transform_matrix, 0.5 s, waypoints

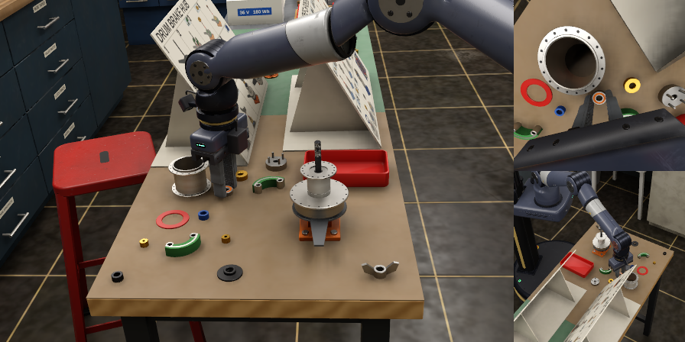R 563 -416 17, 0 -1 -100, -68 -74 0, 24. Camera 682 545 573, -16 -86 -48, -97 22 -7
matrix: 0.737 -0.676 0.004 0.563 -0.676 -0.737 -0.007 -0.416 0.007 0.002 -1.000 0.017; gripper: 0.024

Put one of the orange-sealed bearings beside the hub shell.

matrix: 0.737 -0.676 0.004 0.564 -0.676 -0.737 -0.007 -0.415 0.008 0.002 -1.000 0.014; gripper: 0.039
